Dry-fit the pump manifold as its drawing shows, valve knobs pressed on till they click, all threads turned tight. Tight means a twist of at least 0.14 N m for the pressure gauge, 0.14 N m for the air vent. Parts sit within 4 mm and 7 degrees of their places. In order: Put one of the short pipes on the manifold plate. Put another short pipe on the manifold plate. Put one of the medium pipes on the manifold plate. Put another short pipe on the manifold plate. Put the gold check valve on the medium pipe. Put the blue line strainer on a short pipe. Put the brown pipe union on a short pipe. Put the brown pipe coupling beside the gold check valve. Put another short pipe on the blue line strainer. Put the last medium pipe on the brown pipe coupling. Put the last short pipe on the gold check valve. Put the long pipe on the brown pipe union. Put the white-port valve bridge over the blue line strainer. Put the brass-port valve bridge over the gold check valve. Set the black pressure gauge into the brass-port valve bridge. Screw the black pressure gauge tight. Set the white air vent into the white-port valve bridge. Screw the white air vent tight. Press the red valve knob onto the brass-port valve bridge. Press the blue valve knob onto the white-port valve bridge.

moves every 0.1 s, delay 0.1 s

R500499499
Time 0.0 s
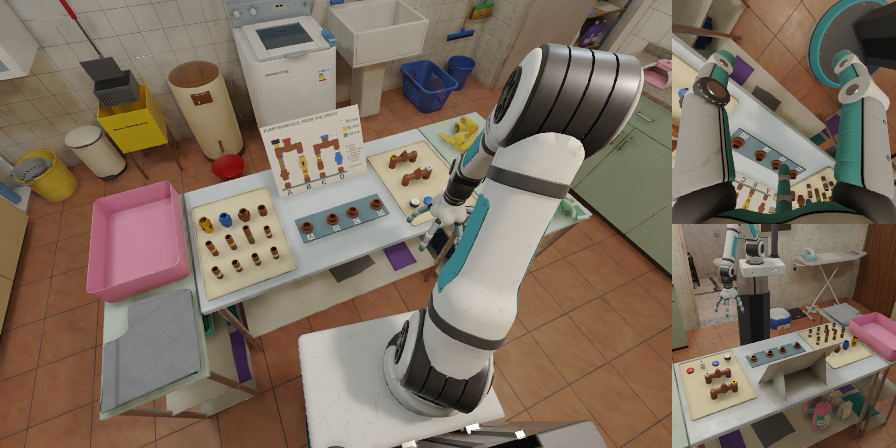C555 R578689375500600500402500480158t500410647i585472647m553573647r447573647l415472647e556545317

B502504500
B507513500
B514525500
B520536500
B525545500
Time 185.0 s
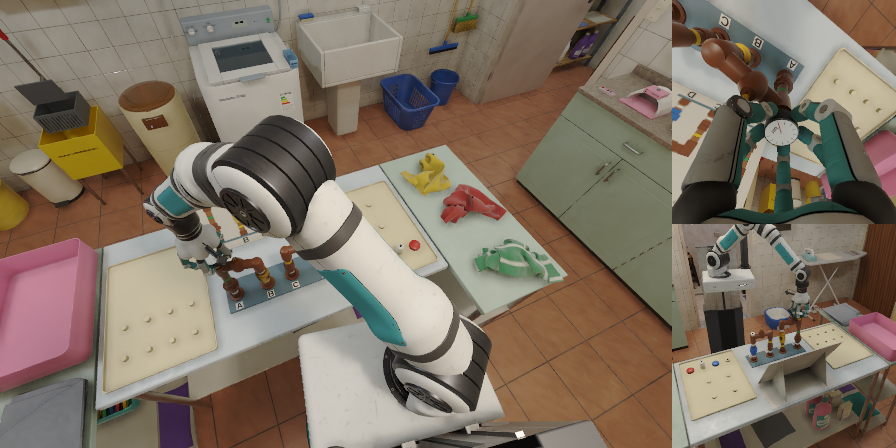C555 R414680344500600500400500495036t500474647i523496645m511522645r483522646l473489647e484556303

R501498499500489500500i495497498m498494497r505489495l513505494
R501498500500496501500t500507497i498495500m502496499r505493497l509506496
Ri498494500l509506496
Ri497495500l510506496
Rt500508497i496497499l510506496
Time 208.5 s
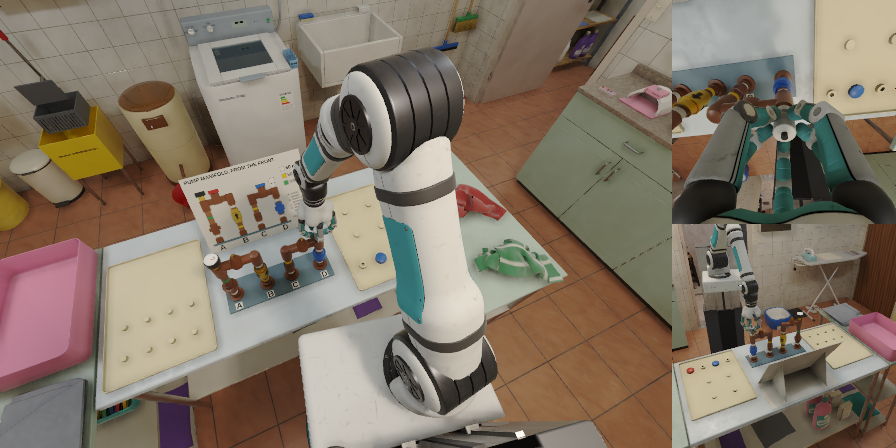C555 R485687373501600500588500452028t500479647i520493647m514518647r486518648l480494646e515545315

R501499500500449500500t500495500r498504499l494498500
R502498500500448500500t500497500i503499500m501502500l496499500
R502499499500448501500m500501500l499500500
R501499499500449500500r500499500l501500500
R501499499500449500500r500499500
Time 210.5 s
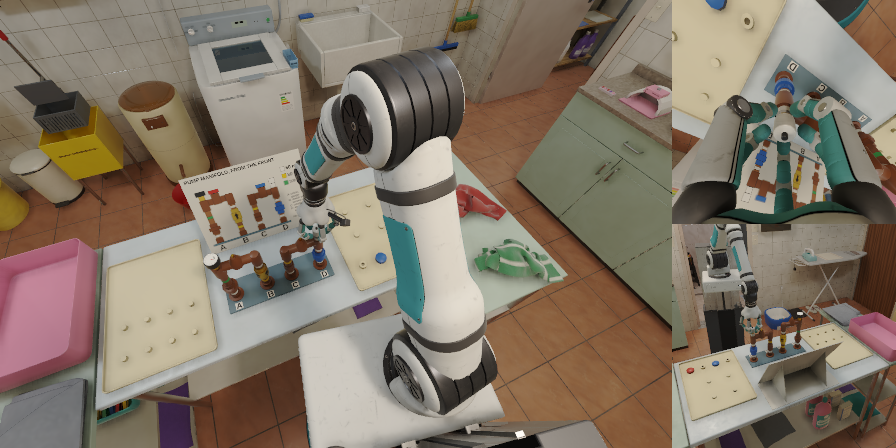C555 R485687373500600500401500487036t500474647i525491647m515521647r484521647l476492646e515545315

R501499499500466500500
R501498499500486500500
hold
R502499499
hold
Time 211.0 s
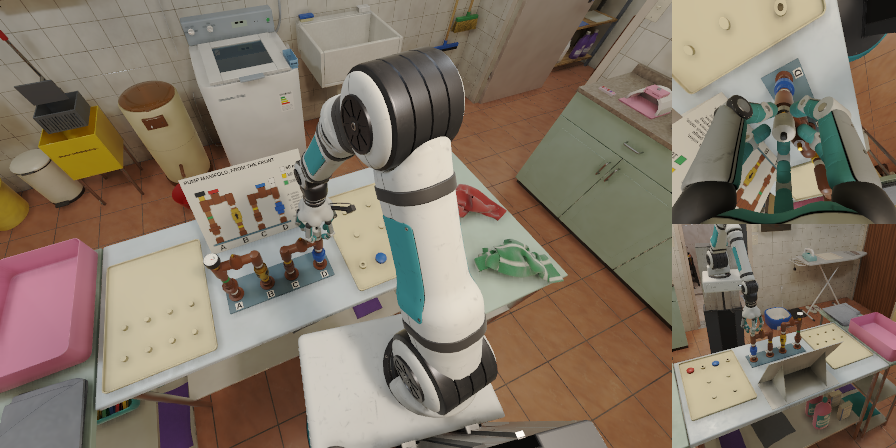C555 R485687373500600500414500448036t500474647i525491647m515521647r484521647l476492646e515545315

hold
Rt500503500i497502500m498498500r502497500l501500501
Rt500505500i495502500m497496500r504496500l504501501
R501499499500501500500t500505500i495502500r504496500
R501499499500502500500t500505500i494502500m497496500r504495500l505502500
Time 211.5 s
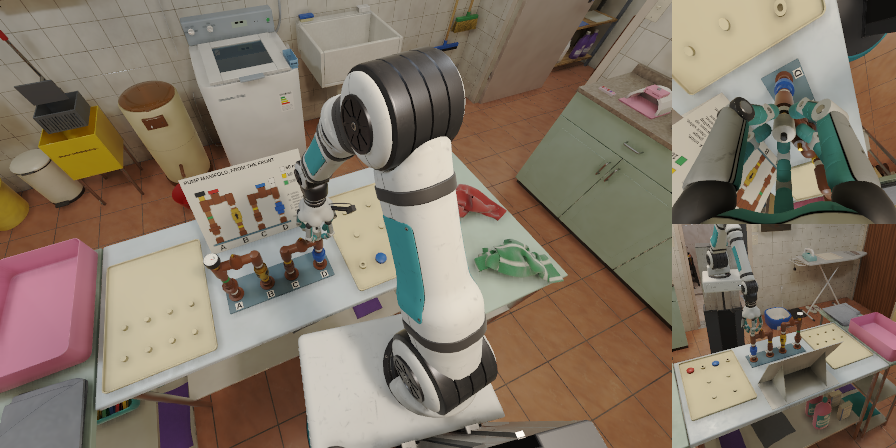C555 R485687373500600500414500449030t500477647i522493647m514519647r486519647l477492647e515545315

R501499499500504500500t500505500i494502500m497496500r504495500l506502500
R501499500500510500500t500505500i499501499m497496500r500499499l506502499
R502500500500526500500t500502499i496501498m499498499r503496498l503501499
R502500499500542500500t500505497i491503495m495494496r506491495l507502496
R501500499500550500500t500509495i486505493m492489493r509486492l512503493
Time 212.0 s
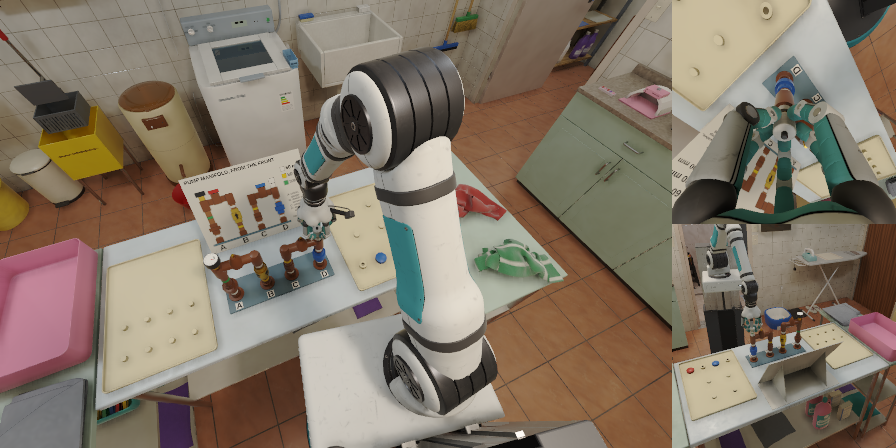C555 R485687373500600500401500485024t500481647i519493647m512516647r489517648l481494647e515545315

R501500499500551500500t500511494i484506491m490488492r509485491l514504492
R501499499500551500500
R501499499500551500500
R501499499500551500500
R502499499501552501500
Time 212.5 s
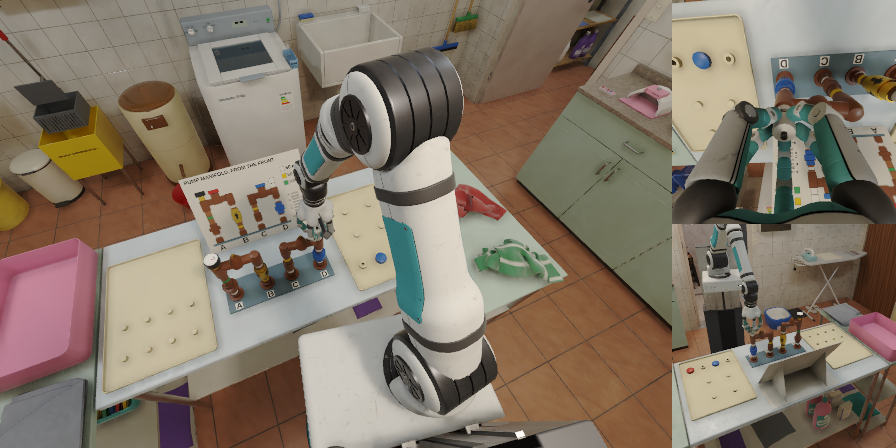C555 R485687373500600500424500565022t500482647i518494647m511516647r489516647l482494647e515545316

R502499499501552501500
R501499499500551500500
R501499500500551500500
R501499500500551500500
R502499499500551501500
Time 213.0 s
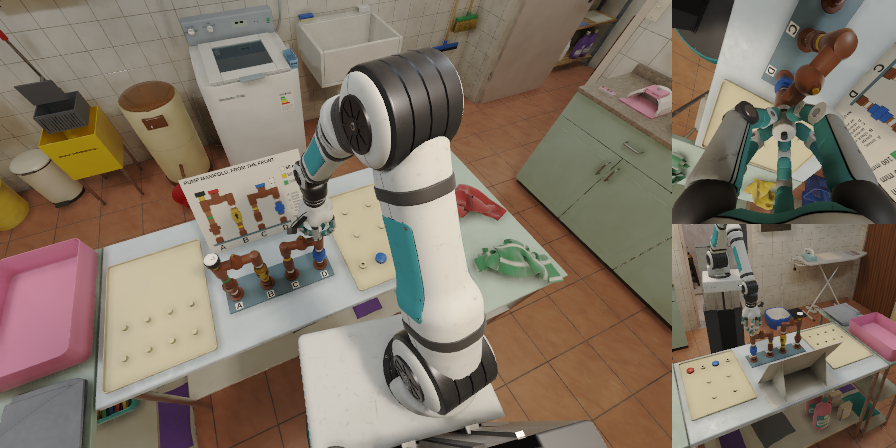C555 R485687373500600500520500598022t500482647i518494647m511516647r489516647l482494647e515545315

R501499499500551501500
R501499499500552500500
R501499499500552500500
R501499499500551500500
R502499499500551500500
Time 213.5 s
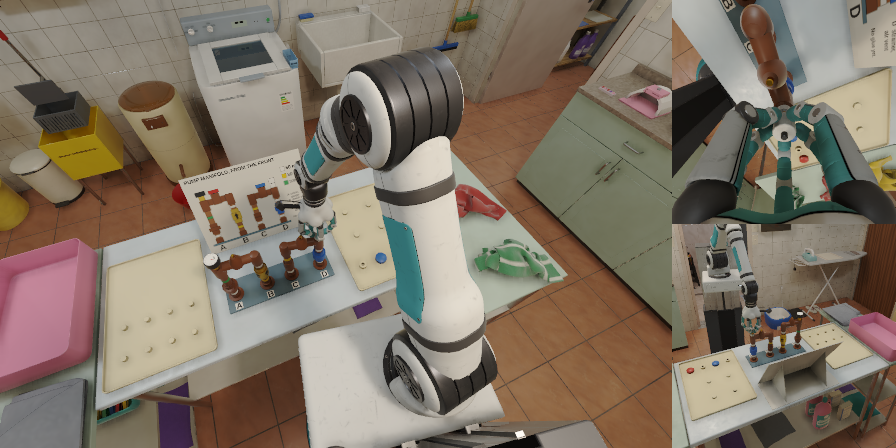C555 R485687373500600500592500539022t500482647i518494647m511516647r489516647l482494647e515545316

R502499499501551500500
R501499499501551500500
R501499499500551500500
R501499500500552500500
R501499500500549500500
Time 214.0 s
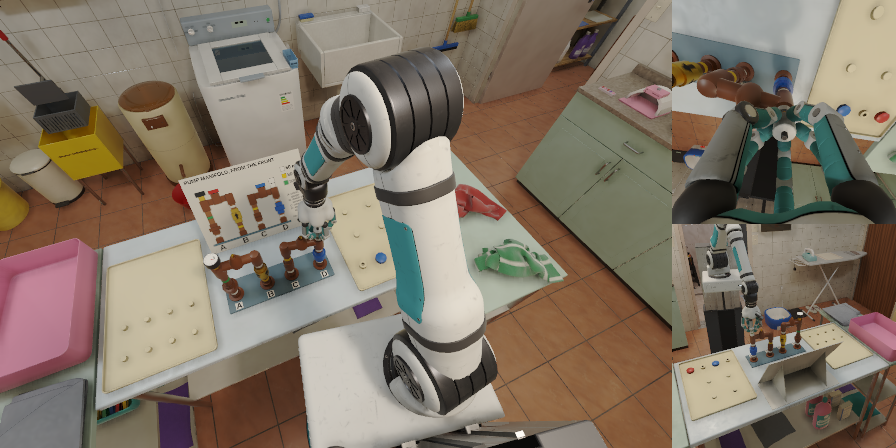C555 R485687373500600500585500447022t500482647i518494647m511516647r489516647l482494647e515545316

R501499499500532500500
hold
R502498499501502500500
Ri486506493m491488492
R501499499
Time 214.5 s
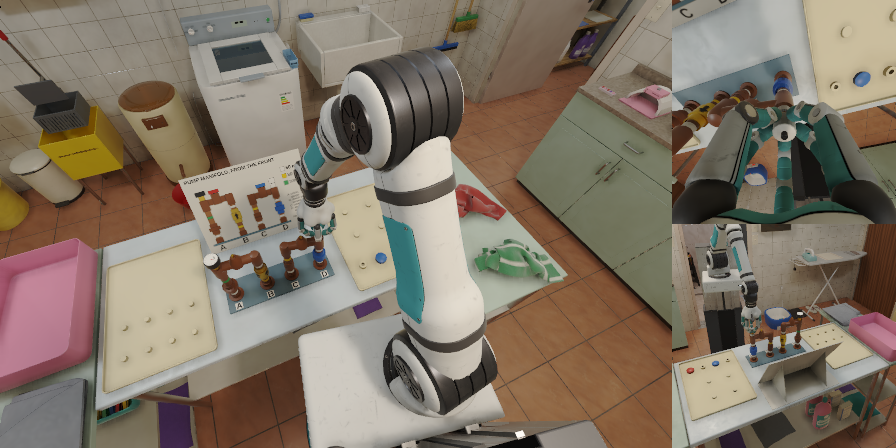C555 R485687373500600500566500425022t500482647i518494647m511516647r489516647l482494647e515545315

Rt500508496i488504494m493490494r507489494l510504494
Rt500503499i495502498m497496498r503496498l504501498
R501499499500499500500t500499500i500500499m500501500r500501500l499500500
R501499499500497500500i501500500
R501499499500493500500m500501500r499500500
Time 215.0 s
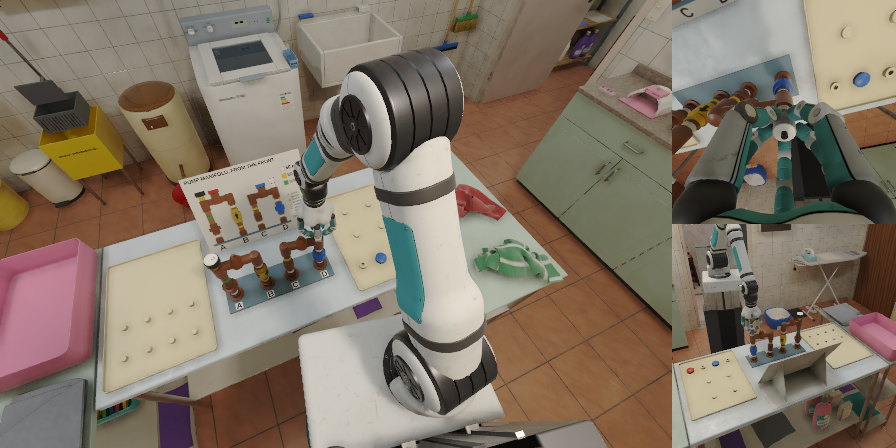C555 R485687373500600500567500426025t500480647i519494647m512517647r488518648l481494647e515545315

R502499499500477500500t500499500i501500500m500500499r499500500l499500500
R502499499500459500500t500497499i502499499m502502499r499502499l498499499
R501499499500450500500t500494499i506498499m504504499r497505499l494498499
R501499500500448500500t500495500i505498500m503504500r497504499
R501499500500448500500i503499500m502502500r498502500l497499500
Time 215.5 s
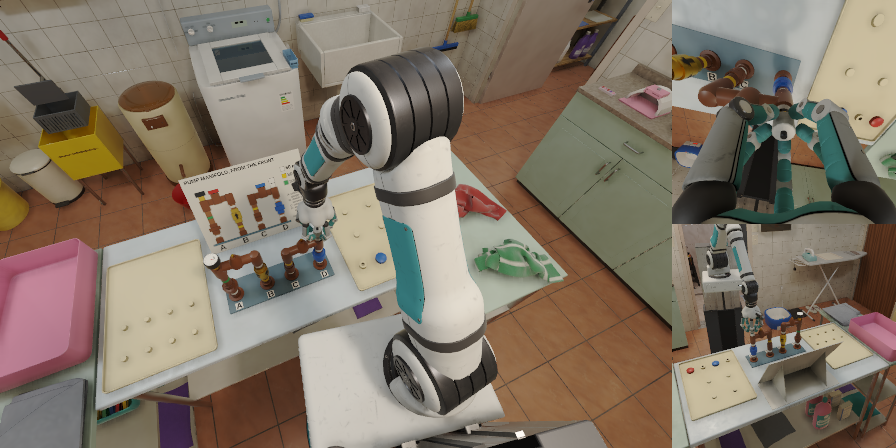C555 R485687373500600500599500489035t500475646i524492647m515520646r485521647l476492646e515545315

R502499499500448500500
R501499499500448500500
R501499499500448500500
R501499499500448500500
R501499499500448500500
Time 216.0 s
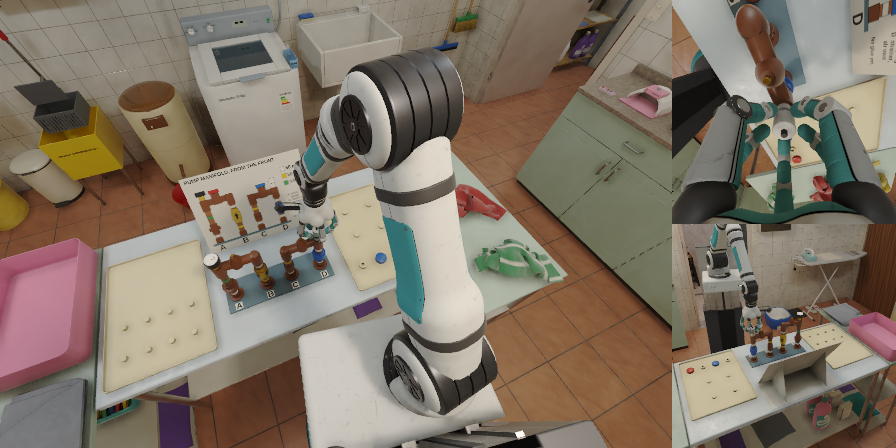C555 R485687373500600501571499570037t500474647i525492647m516521646r485522647l475492646e515545315

R501499499500448500500
R501499499500449500500
R502499500500449500500
R502499500500448500500
R501499499500448500500
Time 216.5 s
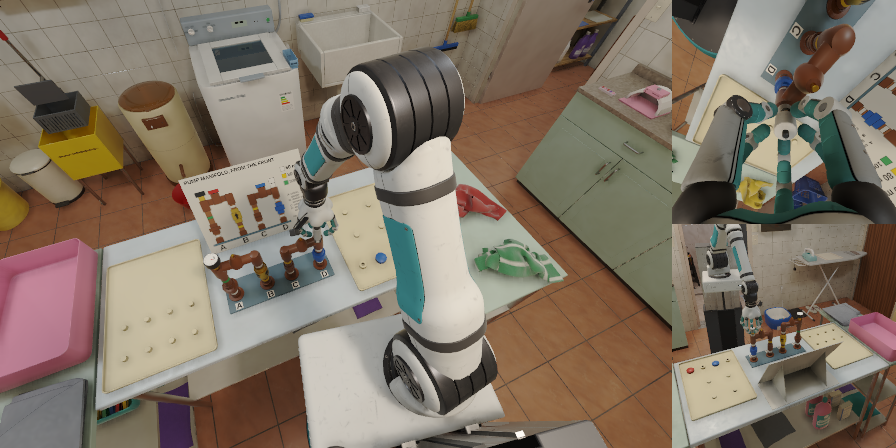C555 R485687373500600500483499598037t500474647i525492647m516521646r485522647l475492646e515545315

R501499499500448500500
R501499499500448499500
R501499499500448499500
R501499499500448500500
R501499499500448500500
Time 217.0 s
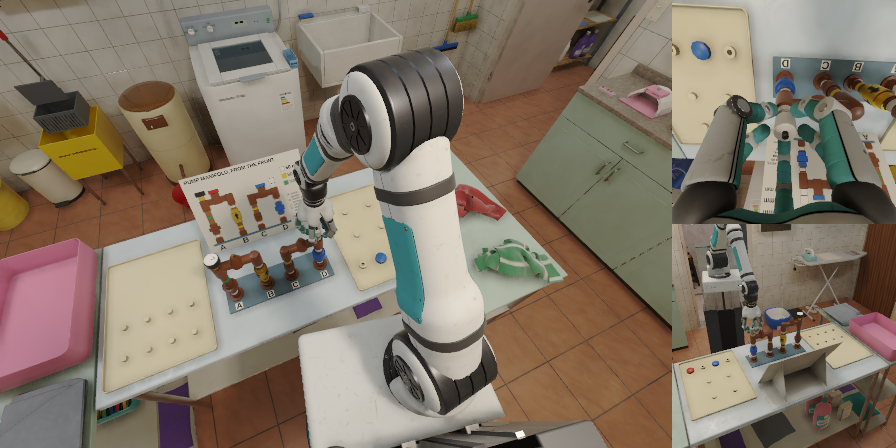C555 R485687373500600500408500540037t500474647i525492647m516521646r485522647l475492646e515545315

R501499499500448500500
R501499499500448500500
R502499499500449500500
R502499499500449500500
R501499499500448500500
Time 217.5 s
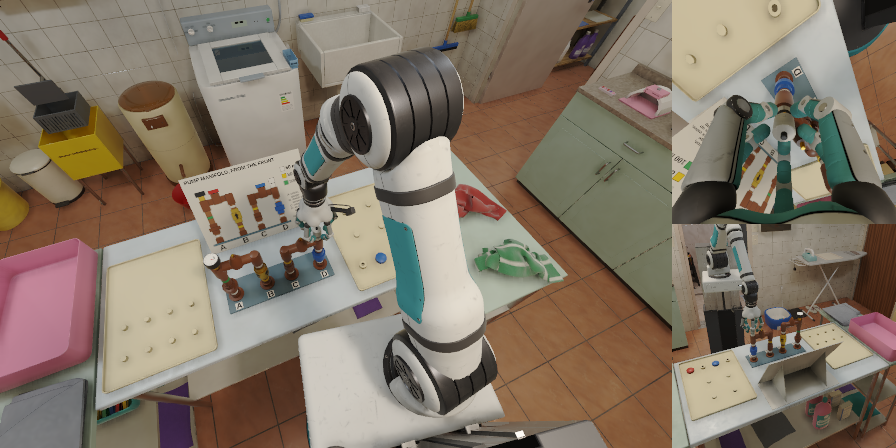C555 R485687373500600500415500447037t500474647i525492647m516521646r485522647l475492646e515545315

R501499499500448500500
R501499499500448500500
R501499499500448500500
R501499499500448500500
R501499499500460500500
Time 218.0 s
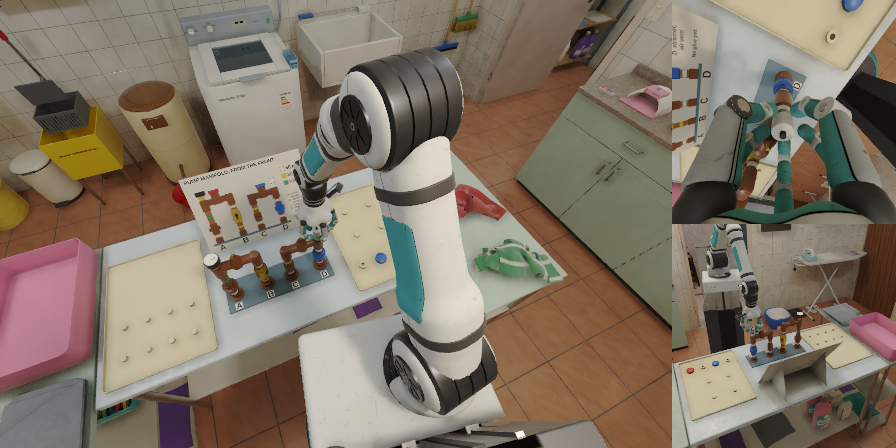C555 R485687373500600500507500400037t500474647i525492647m516521646r485522647l475492646e515545315

R502499499500481500500
hold
hold
R501499500501500501500
hold
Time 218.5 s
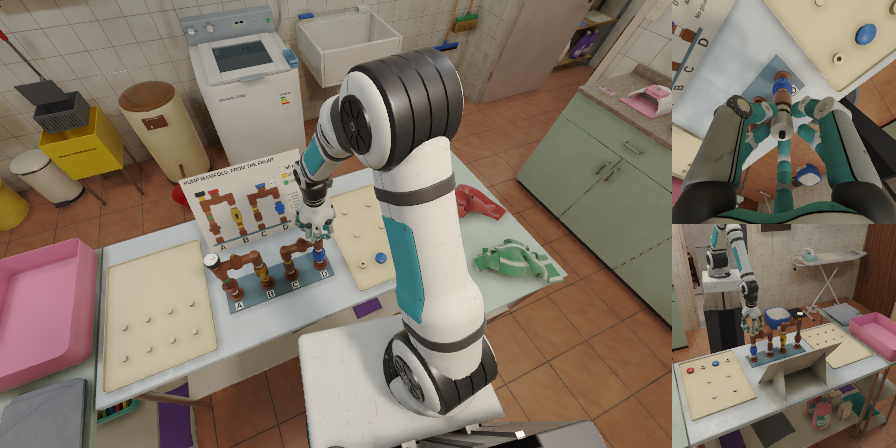C555 R485687373500600500524500403037t500474647i525492647m516521646r485522647l475492646e515545315

R501499499500500500500
Rt500504500i497501500m498498501r502496500l502501501
Rt500505500i495501500m497497501r503495500l504502501
R501499499500501500500t500505500i495502500m497496500r503495500l504502500
Rt500505500i495502500m496495500r504495500l506502500
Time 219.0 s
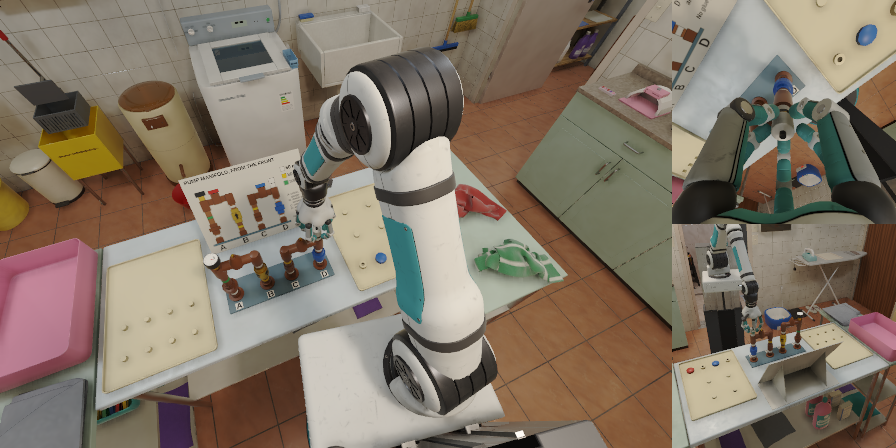C555 R485687373500600500523500403028t500478647i521493647m513518647r487518647l478493647e515545315

R502499499500503500500t500505500i495502500m496495500r504495500l506502500
R502500499500506500500t500500499i495502500m497495500r501499499l506502500
R501500499500517500500t500503498i497501498m498497498r503495497l504501498
R501500499500535501500t500507496i492503495m494493494r506490494l509502494
R502500499500549501500t500511495i487505492m491490492r509487492l514504491
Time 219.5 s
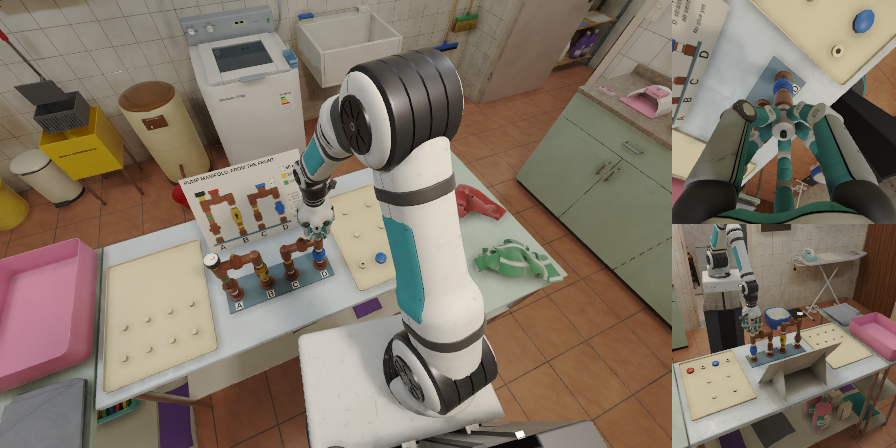C555 R485687373500600500503500400024t500479647i518494647m512515648r488517647l481494648e515545315

R502499499500553500500
R501499500500553500500t500511495i487505493m490489493r509486492l515504492
R500499500500552500500l515503492
R501499499500552500500
R501499499500553500500
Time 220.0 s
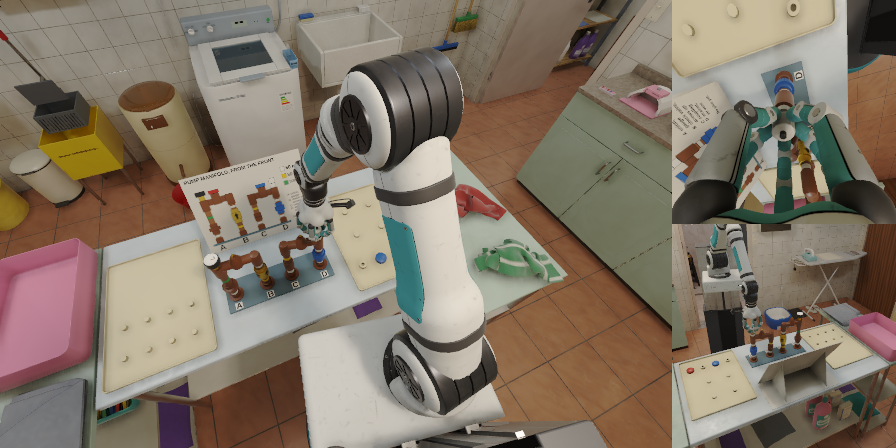C555 R485687373500600500414500450022t500481647i517494646m512515647r489516647l481494647e515545316

R501499499500553500500
R501499499500553500500
R502499499500553500500
R502499499501552500500
R501499499501552500500
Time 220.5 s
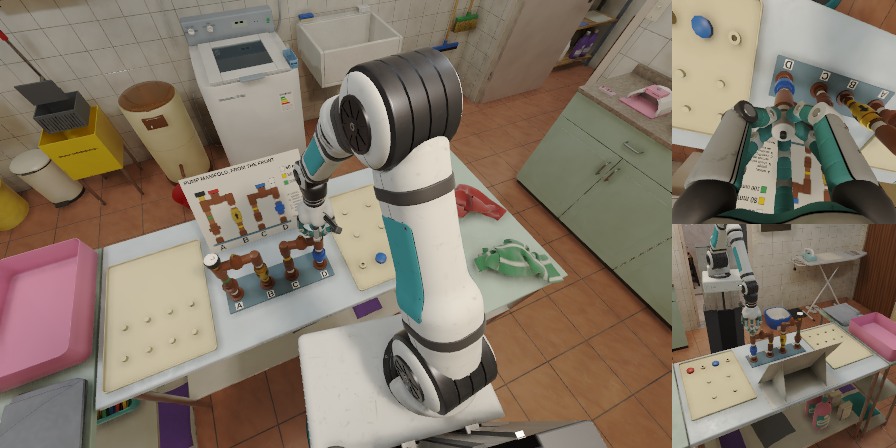C555 R485687373500600500407500536022t500481647i517494646m512515647r489516647l481494647e515545316

R501499499500553501500
R501499500500553501500i487506493m489490492r508486492l515502492
R502499500500553500500
R501498499500553500500
R501498499500552500500
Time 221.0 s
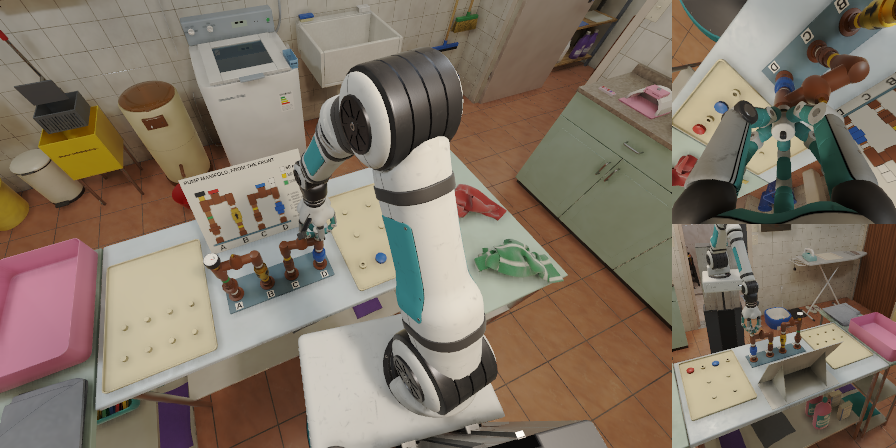C555 R485687373500600500479500598022t500481647i517494646m511515647r488516647l481494647e515545316

R501499499500552500500
R502499499500553500500
R502499499501553500500
R501499499501553500500
R501499499500553501500
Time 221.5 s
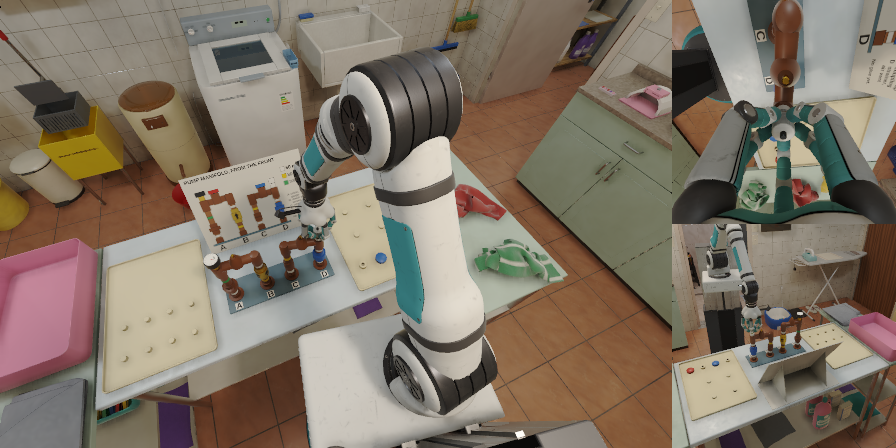C555 R485687373501600500570499571022t500481647i517495646m511515647r488516647l481494647e515545315

R501499500500552501500
R502499500500548500500
R501498499501541500500
R501498499501531500500
R501499499500522500500
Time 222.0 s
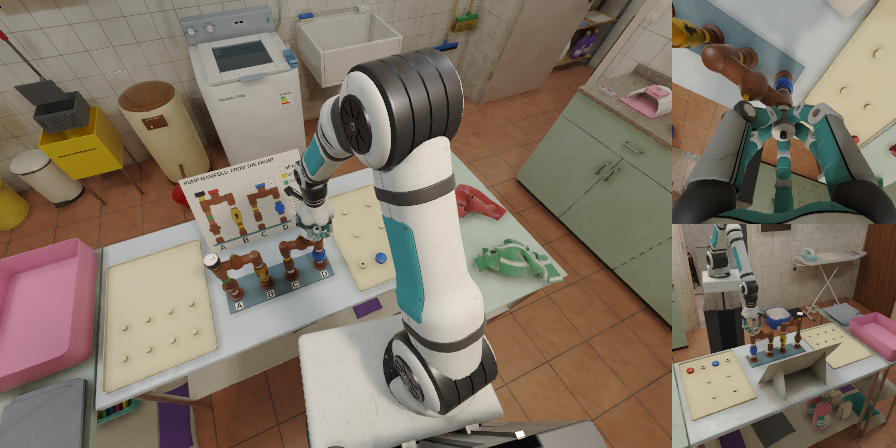C555 R485687373500600500599500488022t500481647i517495646m511515647r488516647l481494647e515545315

R501499499500515500500t500509496i489504494m491492494r508488493l513501494
R501499499500510500500t500507497i491503495m492494495r507490494l511501495
R501499499500505500500
R502499499500502500500
hold
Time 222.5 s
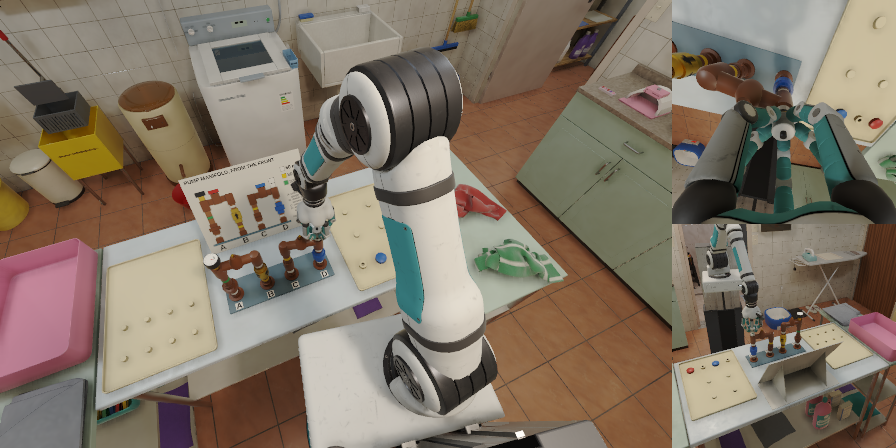C555 R485687373500600500596500472023t500480647i518494647m511515647r488516647l481494647e515545316

hold
hold
R501498499501514500500t500509496i489504494m491492494r508489493l513502494
R501498499501527500500r508488493
R501499500500522500500l514502493
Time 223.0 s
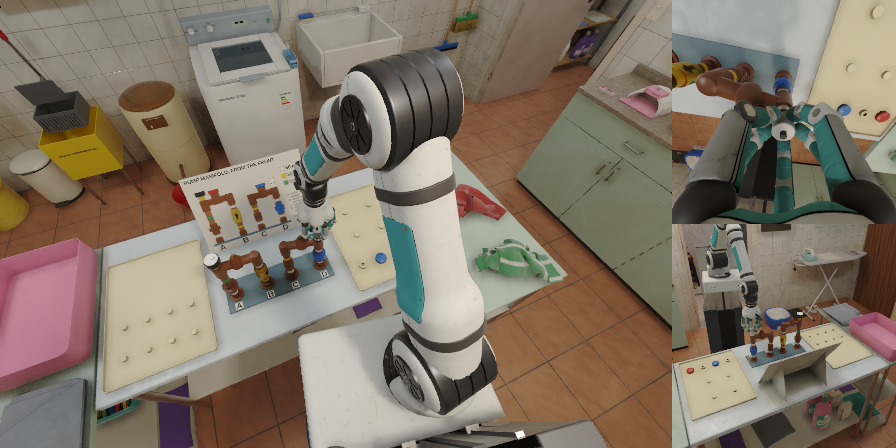C555 R485687373500600500591500458023t500480647i518494647m511515647r488516647l481494647e515545315

R501499500500511500500t500511495i487505493m490490493r509487492l515502492
Rt500509495i489504494m491491494r508488493l514502493
hold
hold
R501499499500515500500t500510495i487504493m490490493r509487492l515502492
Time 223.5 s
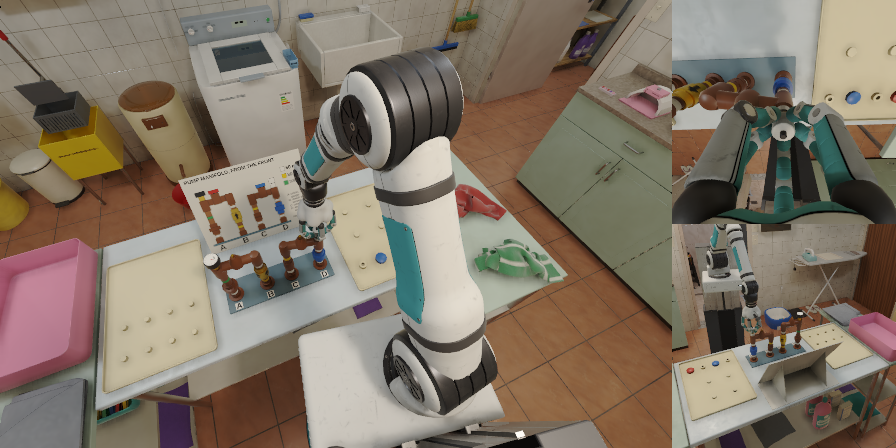C555 R485687373500600500583500445023t500480647i518494647m511515647r488516647l481494647e515545315

R501499499500527500500t500511495l515503492
R501499499500522500500
R502499499500511500500
hold
R501499499501501500500
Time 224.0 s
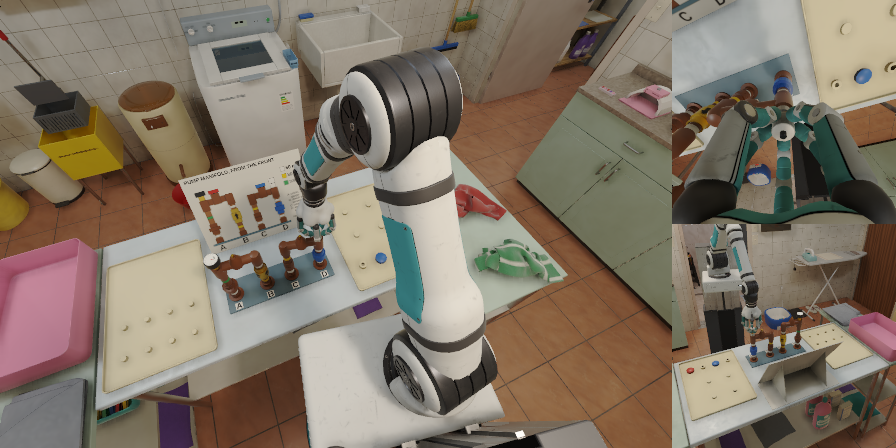C555 R485687373500600500563500423022t500481647i517494646m511515647r488516647l481494647e515545316

hold
hold
hold
R502498500500499500500l515502492
R502498500500498500500t500510495i488505493l515502493
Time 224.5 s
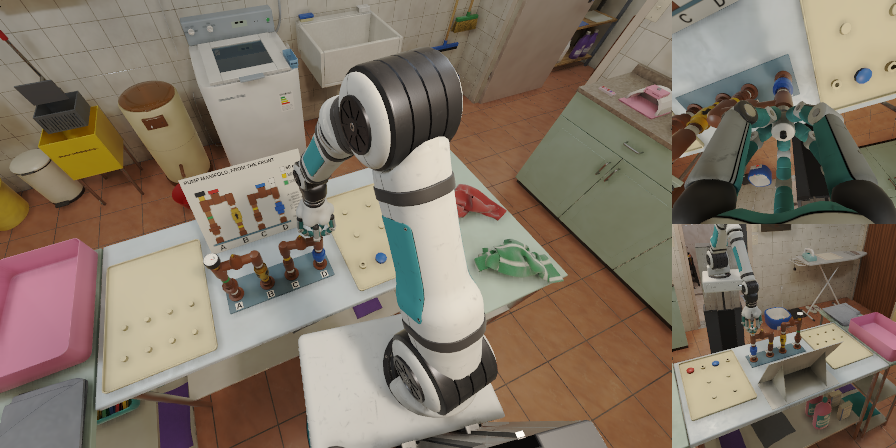C555 R485687373500600500563500423022t500481647i517494646m511515647r488516647l481494647e515545315

R501499499500497501500m491491493r508488492l514502493
R501499499500497501500r508488493
hold
Ri489504494
hold
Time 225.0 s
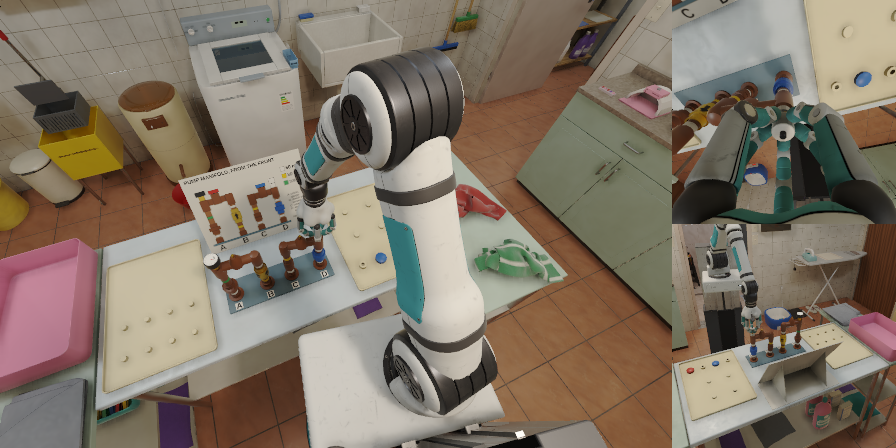C555 R485687373500600500566500425022t500481647i517495646m511515647r488515647l481494647e515545315

Rt499509496i489503494m492491494
Rr509489493
hold
Rt500507497i492503496m494494496r507492495l510502495
R501499499500499500500t500502499i497501499m498498499r502497499l504501499
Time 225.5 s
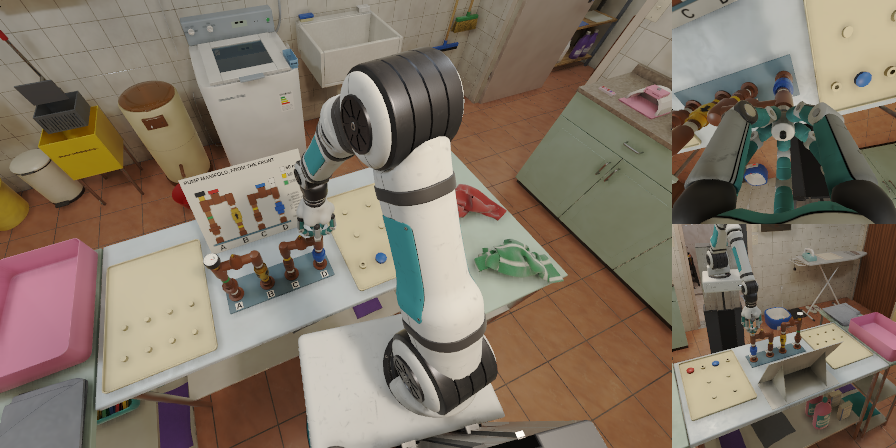C555 R485687373500600500566500425023t500480647i518494646m511515647r488516647l481493647e515545315

Rt500499500i501500500m500501500r499500500l499500500
R501499499500497500500
R502499499500491500500m500501499r500500499
R502499499500475500500t500499499i501500499m500501499r500501499l499499499
R502499499500458500500t500497499i503499499m502502499r499503499l497499499
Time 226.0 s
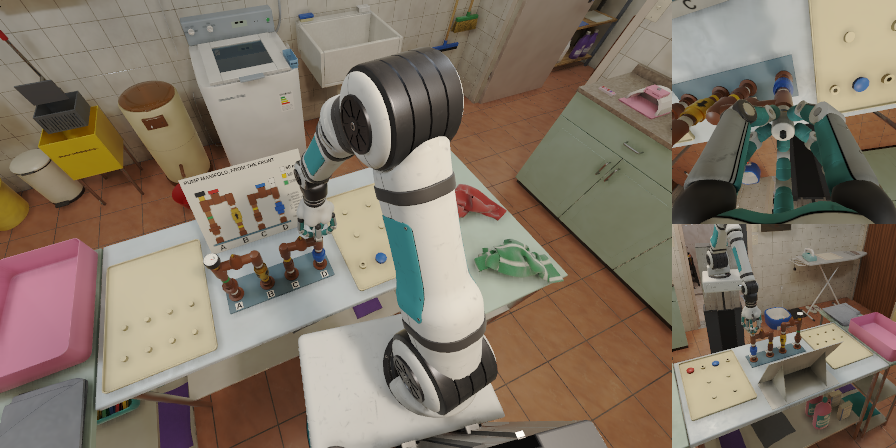C555 R485687373500600500574500433026t500479647i519494647m512517647r487517648l479493647e515545316

R501499499501450500500t500494499i506498500m504504500r497506499l495498499
R501499499501449500500t500496500r497504500l496499500
R501499499500448500500r498502500l498500500
R501499499500448500500i501499500
R502499500500449500500r501500500
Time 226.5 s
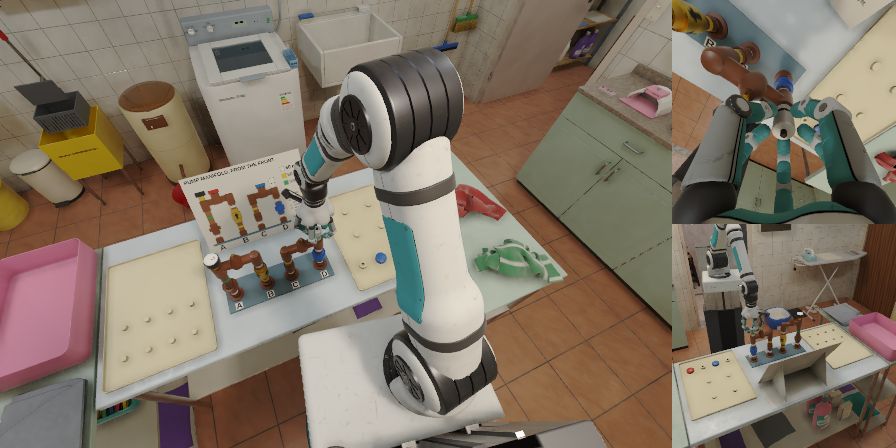C555 R485687373500600500595500530037t500473646i525492647m515521646r484521647l475492646e515545315

R502499499500449500500
R501499499500448500500
R501499499500452500500
R501499500500470500500
R501499499500489500500
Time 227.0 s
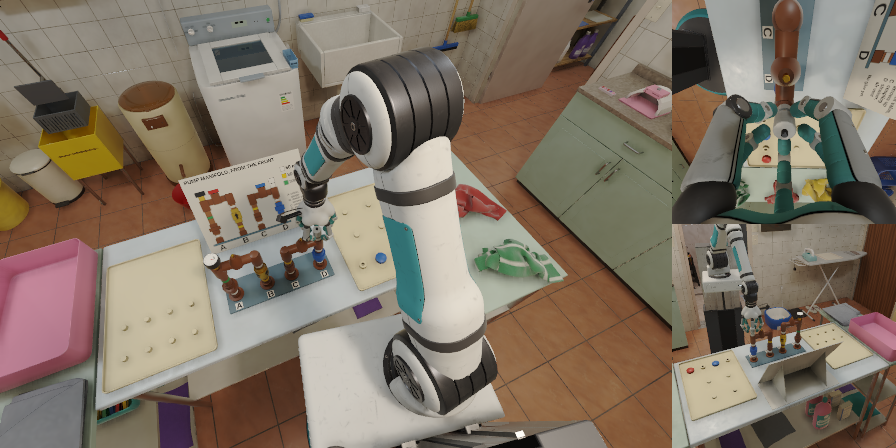C555 R485687373500600500544500590037t500473647i525492646m516521647r485521647l475492646e515545315

hold
hold
Rt500502500i499501500m499499500r501498500l501500500
R502499500500501500500t500505500i496502500m497496500r503496500l504501500
Rr503496500
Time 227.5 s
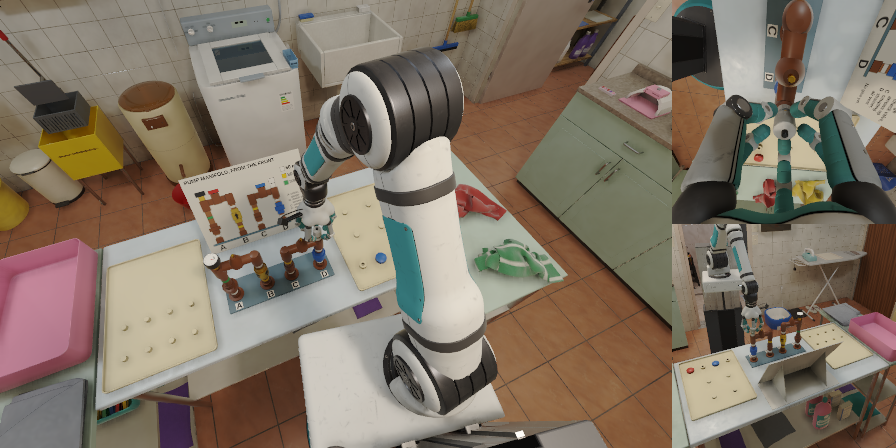C555 R485687373500600500541500591033t500476647i524492647m515520647r486520647l476492646e515545315

R501499499500502500500t500505500i495501500m497496500r503496500l504501500
R501499499500504500500t500505500i495501500m497496500r503495500l505501500
R501499499500509500500t500505500i499500500m497496500r503495500l504501500
R502499499500526500500t500500499m499500500r500499500l505502500
R502499499500543500500t500503498i495502498m497497498r503496498l503501499
